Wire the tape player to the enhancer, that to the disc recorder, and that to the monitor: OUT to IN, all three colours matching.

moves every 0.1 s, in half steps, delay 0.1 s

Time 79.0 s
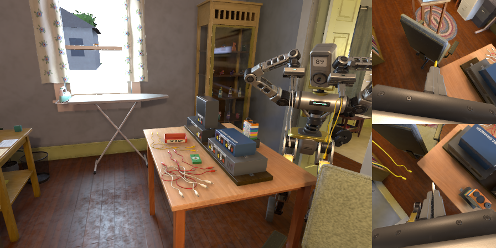C518 R659548573491588454402500521003e611535636 L696547519478571433405501532000e778513552

L500500500 B496500582
B496500579
B496500576
B496500572
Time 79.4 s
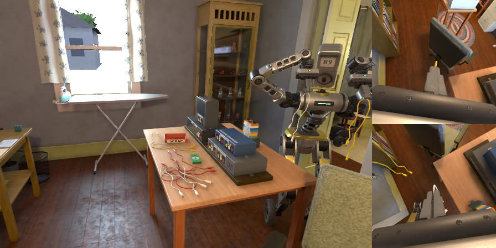C518 R675548560502588453400500497003e613535608 L724547515494571429400501508000e795513567

B496500568
B497499563
B497499557
R498500502 L498500500 B497500551
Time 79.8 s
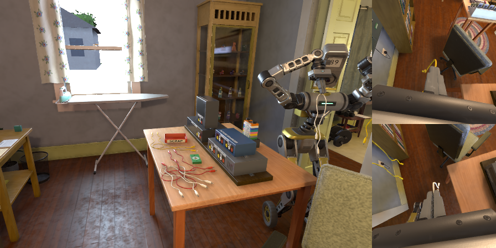C518 R690548552511588455403500477003e620535586 L747547518509571430401501489000e807513583

B498500544
B498500537
L498500498 B499500530
B499500523
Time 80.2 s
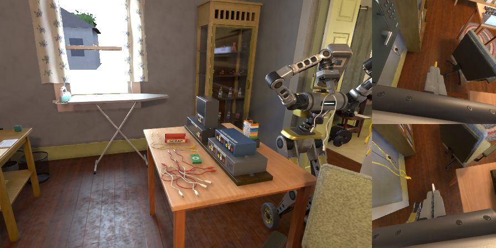C518 R701548548517588456407500464003e629535571 L762547522518571431403501475000e813513597

L498500500500502500500 B499500515
R498500500500502500500 B499500507
B498500503
B495500502
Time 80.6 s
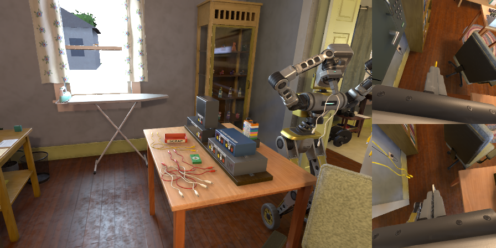C518 R703548548518588457407500462003e630535569 L765547524519571432404501473000e814513600

B489500504
B483500506
B477500508
B472500510
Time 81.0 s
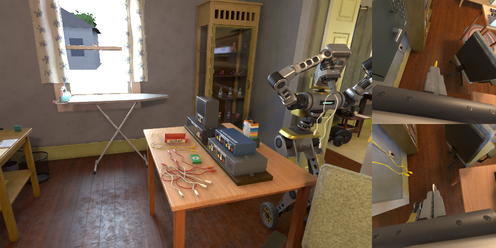C518 R703548552518588457408500461003e630535571 L765547529520571432404501472000e814513605

B467500512
B462499514
B457499516
B453499518
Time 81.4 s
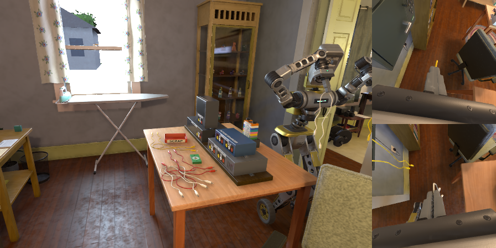C518 R703548566520588458409500458003e629535581 L766547545523571433405501468000e812513621

B449499519
B445499520
B441499521
B438499523
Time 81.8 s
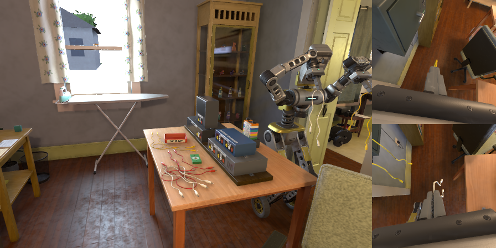C518 R702548586522588459412500452003e627535597 L765547569527571434407501463000e807513646

B435499524
B433498525
R500500500 B430498526
B428498527
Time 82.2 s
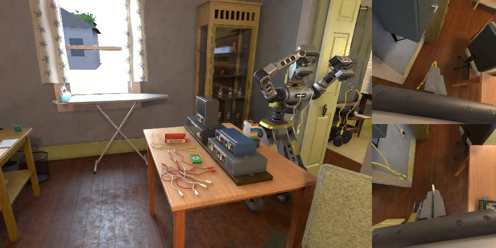C518 R698548611525588461416500446003e623535616 L763547599531571436410501456000e799513679

B426498527
B425498528
L500500500 B425498528
B424498528
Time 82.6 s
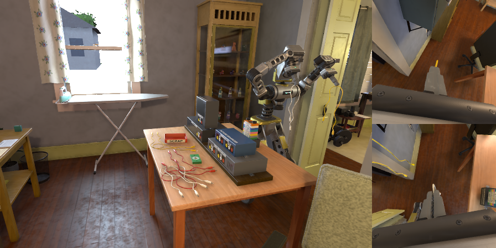C518 R691548643529588463421500439003e616535643 L757547636537571440414501448000e784513724

B424498528
B425498528
B426499527
B427499527
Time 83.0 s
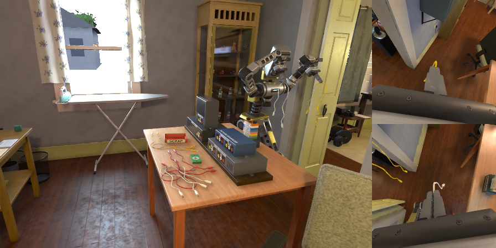C518 R684548668532588465426500433003e609535660 L750547666541570442418501442000e773513750

B428498526
B430498526
B433498525
B436499524
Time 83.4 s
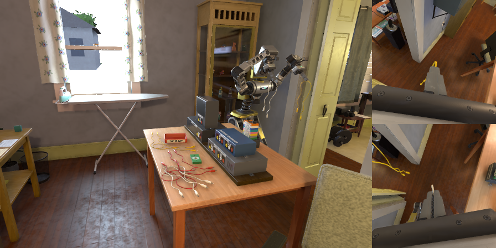C518 R672548697534588468432500427003e597535685 L738547700546570446424501435000e751513791

B439499522
B442499521
B446499520
B450499519
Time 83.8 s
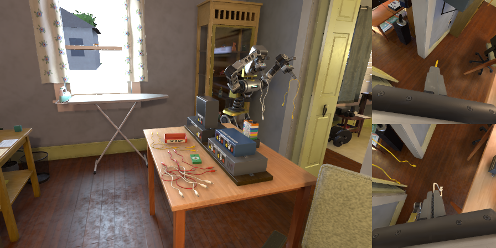C518 R662548717536588471437500423003e588535700 L728547725550570449428501430000e735513816

L500500498 B455499517
B459499515
R500500498 B464500513
B469500511
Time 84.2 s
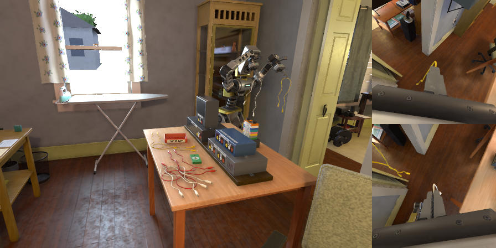C518 R655548730538588472440500420003e583535709 L720547740552570451431501428000e725513830

B474500510
B479500508
B484500506
B490500504
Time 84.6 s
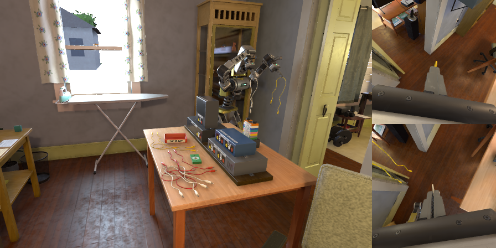C518 R650548738538588473442500418003e578535716 L715547750553570453433501426000e716513841

hold
B499500498
B500500493
B500500487
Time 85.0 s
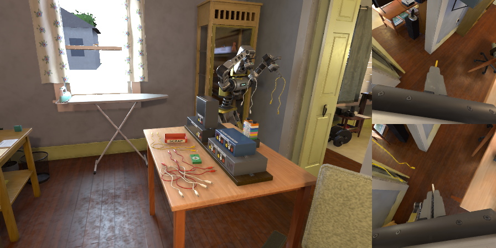C518 R649548739538588473442500418003e577535717 L714547752553571453433501426000e715513843

B500500482
B500500476
B499500471
R498500500 B499500465
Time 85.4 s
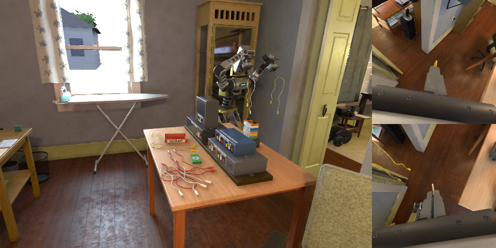C518 R644548738537588471438500422003e571535720 L709547746550571450429501430000e715513839

L498500498 B500500460
B500500455
B500500450
B500500446
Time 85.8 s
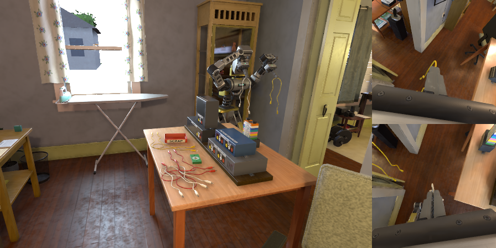C518 R631548736532588466427500432003e555535730 L697547735542571443420501441000e716513824

B500500441
B500500437
B500500433
R498500500 B500500430
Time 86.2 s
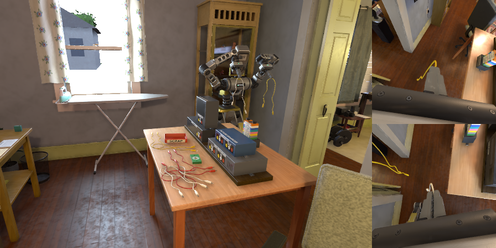C518 R616548736526588461417500444003e543535740 L681547725533571437411501454000e715513812

B500500426
B500500423
L498500500 B500500421
B500500419
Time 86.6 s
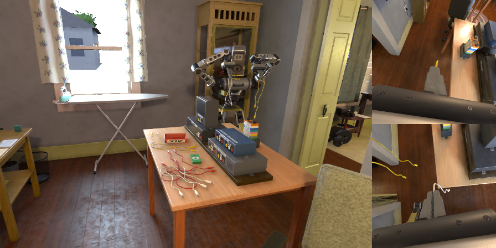C518 R594548742516588456406500467003e522535766 L654547714516571431402501478000e707513788

B500500416
B500500414
B500500414
B500500413
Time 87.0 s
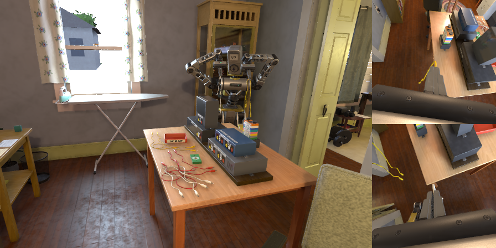C518 R576548751506588454401500488003e512535787 L628547711501571429400501500000e698513773

B500500412
B500500412
B500500413
B500500414
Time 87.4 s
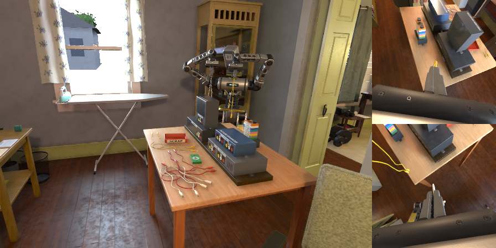C518 R558548766494588454401500514003e506535817 L598547714482571431403501526000e682513756

B500500415
B500500416
B500500417
B500500419
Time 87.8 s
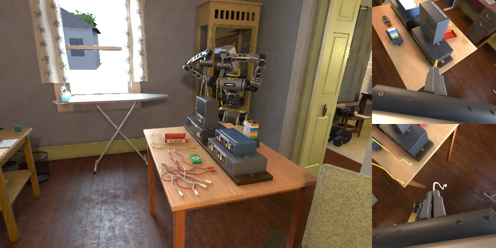C518 R545548785482588457408500539003e508535848 L571547724466571438413501549000e663513744

B500500422
B500500426
B500500429
B500500432
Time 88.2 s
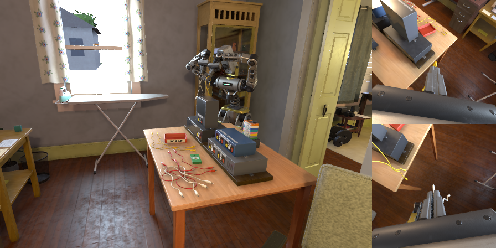C518 R537548807472588463421500561003e518535880 L547547741451571449428501570000e638513737

B500500435
B500500440
B500500444
B500500449
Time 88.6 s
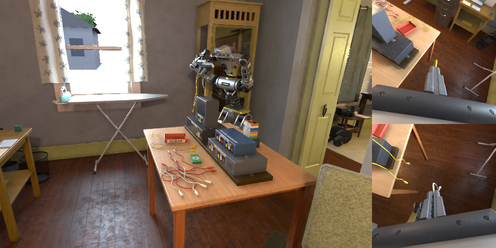C518 R535548823465588468433500574003e530535899 L533547757443571458442501581000e621513736

L502498498 B500500453
B500500458
B500500463
R500498498 B500500469
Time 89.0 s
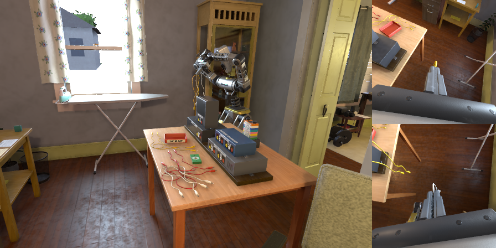C518 R535548833462588473442500581003e538535908 L525547768438571465452501588000e612513737

B500500475
B500500480
B500500485
L500500498 B500500491
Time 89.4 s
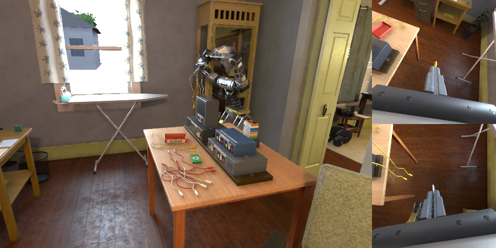C518 R536548840460588475448500585003e544535914 L522547775436571470458501591000e605513738

B502500497
B511500499
R500502498 L500502500 B525500498
B535500497
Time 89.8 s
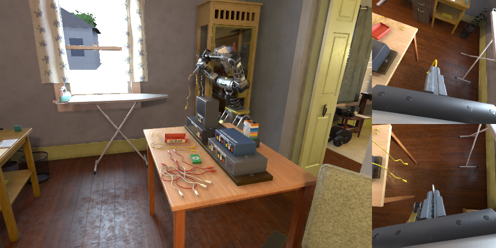C518 R534548840459588476449500586003e544535915 L519546776435570471459501591000e602513738

B534500497
B522500498
hold
B500500500
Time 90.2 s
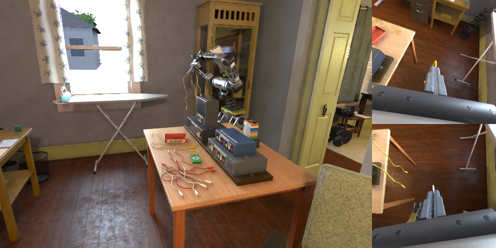C518 R522549836460589476450500586003e533535911 L506547772435571471460501592000e589513733

B500500500
B503500500
B504500500
B505500500
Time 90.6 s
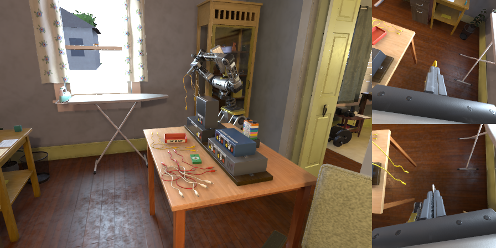C518 R522548836460588476450500586003e533535911 L506547772435571471460501592000e589513733

B506500499
B507500499
R498500500 B508500499
B509500499
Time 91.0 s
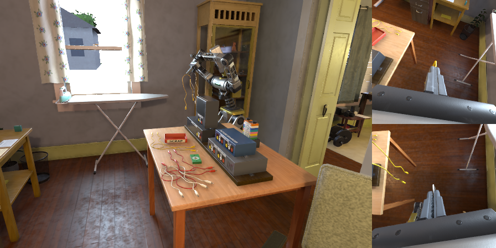C518 R519548835460588476450500586003e530535910 L504547771435571471460501592000e587513732

B509500499
B510500500
B510500500
B511500499
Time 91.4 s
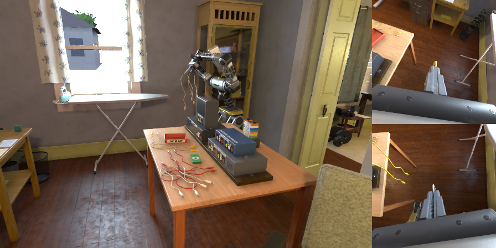C518 R515548834460588476450500587003e526535909 L499547770435571471460501592000e582513731

B511500499
B511500499
B510500499
B510500499
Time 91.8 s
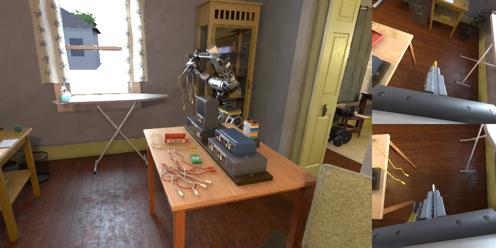C518 R511548833460588476450500587003e523535908 L495547769435571472461501592000e578513730

B511500499
B511500499
B510500499
B509500499
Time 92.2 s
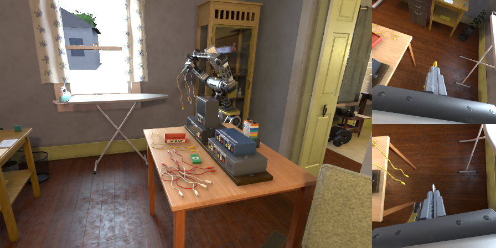C518 R507548831460588477450500587003e519535906 L491547767435571472461501592000e574513728

B509500499
B509500499
B508500500
B507500500
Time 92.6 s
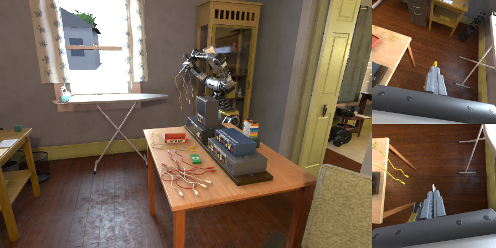C518 R503548830459588477451500587003e515535905 L487547766435571472461501592000e570513727

B506500500
B505500499
B504500499
B503500500
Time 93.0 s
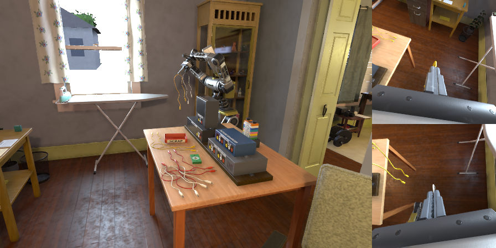C518 R501548829459588477451500587003e513535905 L485547766435571472461501592000e567513726

hold
hold
B501500499
hold
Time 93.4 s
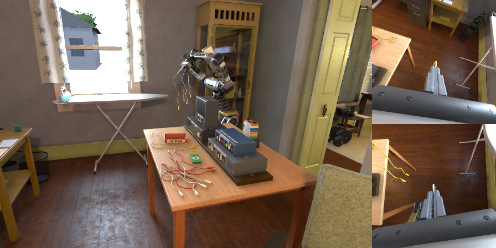C518 R501548829459588477451500587003e512535904 L484547766435571472461501592000e566513726

hold
B501500500
hold
B502500500
